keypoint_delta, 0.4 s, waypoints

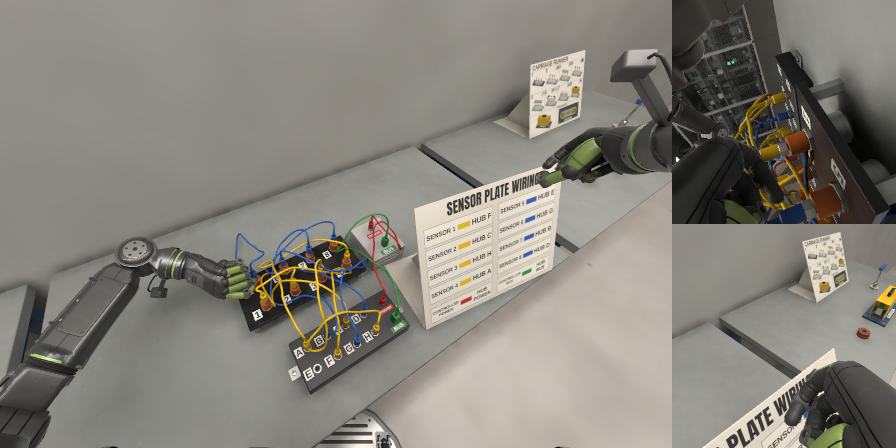R 357 278 365, -36 88 29, 64 1 77, 13, tips 18 27 106, 18 67 108, 6 43 75, -10 40 66, -21 39 59. L -193 521 314, 72 41 55, -61 0 80, 11, tips 17 -29 106, 17 -66 108, 7 -44 73, -10 -40 64, -21 -39 58. Base. Head 0 48. Camera 618, 0 74 67, 100 0 0

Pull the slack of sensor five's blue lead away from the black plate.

R499500499498499497504499504t500500500i500500500m500500500r500500500l499500499 L473400479490506506498504500t500500500i500500500m500500501r500500502l500500501 B500500500 E500500
